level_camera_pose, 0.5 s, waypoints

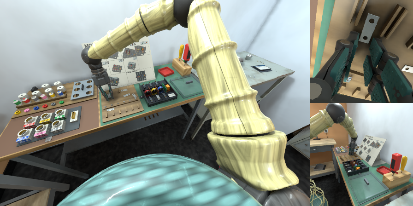R -289 450 470, 12 97 -22, 88 0 48, 20. Camera 482, 0 74 67, 100 0 0
R428613367512597478588500548020

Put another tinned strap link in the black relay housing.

R428613367512597478588500548000
